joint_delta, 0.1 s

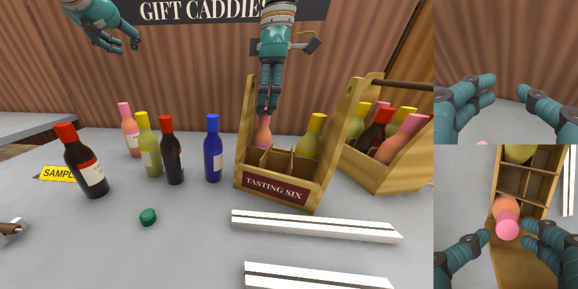R joints 99 39 -81 70 99 -87 -119, 551 -102 201, -2 0 -100, -98 18 2, 34, tips 0 -26 145, 12 25 146, -12 25 147. L joints 91 71 -79 107 -149 60 -4, 659 262 331, 91 9 -41, 10 -99 0, 22, tips 0 20 145, 12 -19 147, -12 -19 146. Torso joints 482. Base. Head 2 29. Camera 199 3 284, 88 2 -48, 3 -100 0

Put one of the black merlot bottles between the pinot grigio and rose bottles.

R515504510496508479498500t500500500i500500500m500501500 L500500500500500500500499t500500500i500499500m500500500 E500500
